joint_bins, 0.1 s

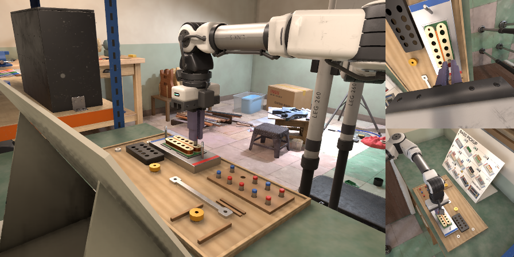R joints -28 99 88 119 81 87 0, 596 -223 74, 0 0 -100, -100 1 0, 8. Torso joints 648. Camera 1039 275 316, -62 -71 -32, -76 65 1

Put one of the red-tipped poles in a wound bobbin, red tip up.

128 127 129 128 129 127 128 0 128
